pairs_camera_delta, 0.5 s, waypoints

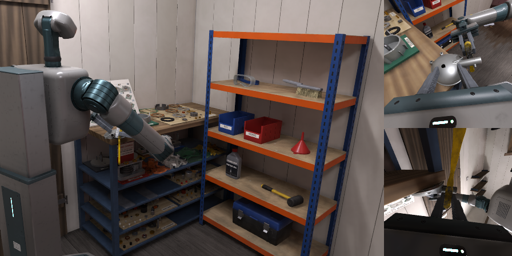R -408 33 1876, -98 -19 -7, 7 3 -100, 21. L -489 5 1942, 73 62 29, 14 29 -95, 58. Base. Camera 1470, 4 -96 -28

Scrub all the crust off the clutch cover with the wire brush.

R: position x=-7 y=+26 z=+0 rotation rx=-0.1 ry=+0.0 rz=+0.5 grip=-21 | L: position x=+0 y=+12 z=+4 rotation rx=-0.8 ry=-0.8 rz=+1.1 grip=-1 | base forward=+0 left=+0 turn_left=+0.0
